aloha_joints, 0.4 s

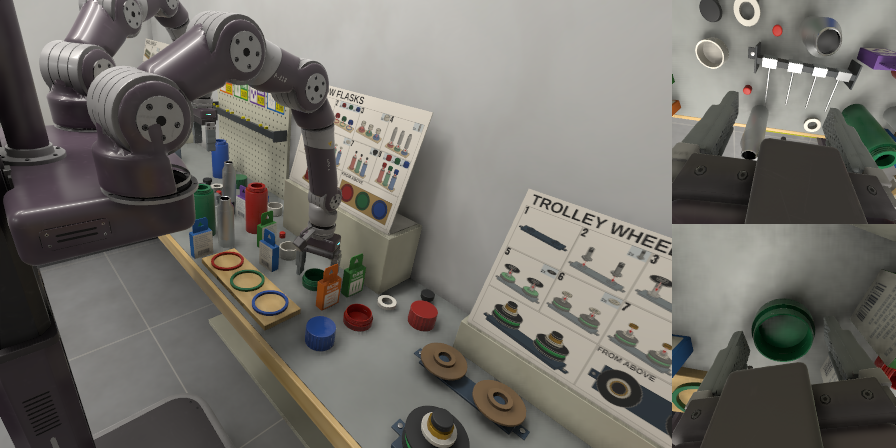R joints -7 58 39 68 1 16 -21, 448 -142 31, -1 0 -100, 45 -89 -1, 83. L joints 38 45 16 81 0 37 -38, 426 471 216, 0 0 -100, 0 -100 0, 94. Torso joints 854. Base. Camera -87 -737 598, 62 63 -46, 75 -66 10
[0.658, 0.783, 0.287, 1.418, 0.001, 0.654, -0.659, 1.00, -0.115, 1.009, 0.685, 1.185, 0.015, 0.274, -0.367, 0.88, 0.854, 0.000, 0.000, 0.000]

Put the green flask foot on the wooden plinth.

[0.658, 0.783, 0.287, 1.417, 0.001, 0.655, -0.659, 1.00, -0.116, 1.006, 0.686, 1.187, 0.012, 0.273, -0.363, 0.60, 0.854, 0.000, 0.000, 0.000]
